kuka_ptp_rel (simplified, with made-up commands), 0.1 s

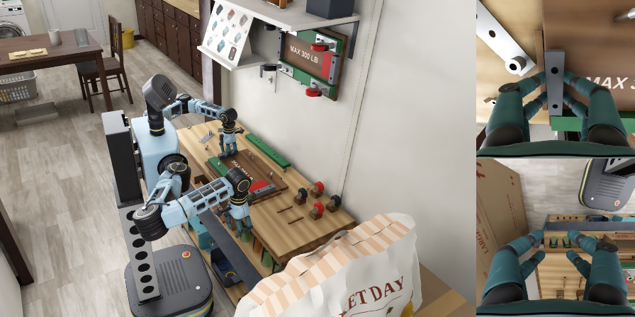R joints 81 126 -63 133 -73 100 90, 232 -450 162, 1 0 -100, -16 99 0, 33, tips 19 -25 131, 19 25 131, -19 25 131, -19 -25 131. L joints 78 51 -79 115 -96 96 -20, 425 183 52, -1 3 -100, 14 -99 -3, 16, tips 19 15 129, 19 -17 130, -19 -17 130, -19 16 130. Torso joints 595. Base. Camera -127 -1345 1129, 31 77 -57, 93 -37 1

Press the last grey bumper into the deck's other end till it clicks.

R: PTP_REL {A1 -0.08, A2 -0.19, A3 0.04, A4 -0.08, A5 -0.03, A6 0.02, A7 0.11}
L: PTP_REL {A1 -0.33, A2 -0.07, A3 -0.22, A4 -0.22, A5 -0.37, A6 -0.36, A7 -0.14}
L: GRIP(1.1)
